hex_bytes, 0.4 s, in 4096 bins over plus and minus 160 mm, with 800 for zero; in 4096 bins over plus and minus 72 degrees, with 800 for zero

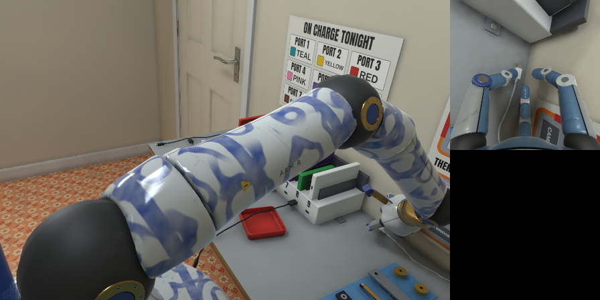R 425 542 662, 11 71 70, 91 -35 21, 30, tips 0 -23 146, 20 11 146, -20 12 147. Base. Camera 1367, 2 47 88, 100 -4 0

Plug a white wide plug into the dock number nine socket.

7E27EF92B8088027FBCAB800800800800800800800800800800800800
